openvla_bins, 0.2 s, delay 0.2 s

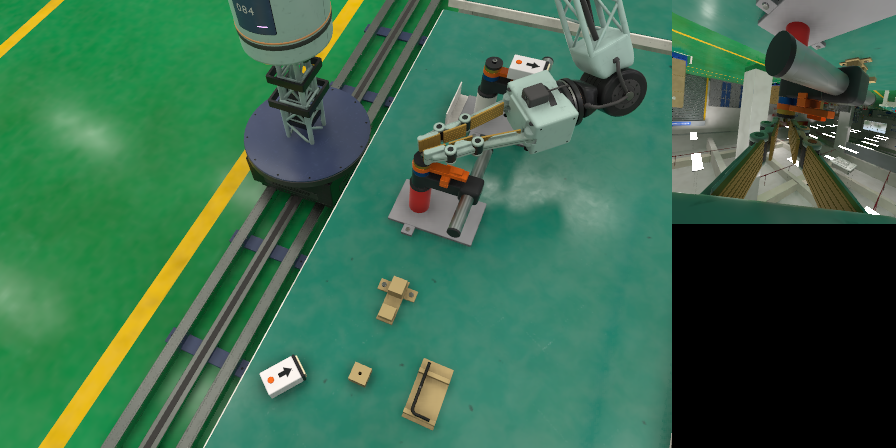R 178 -140 933, -95 31 3, 25 81 -53, 20. Camera 922, -9 -52 -85

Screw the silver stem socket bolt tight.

126 127 126 135 151 113 29
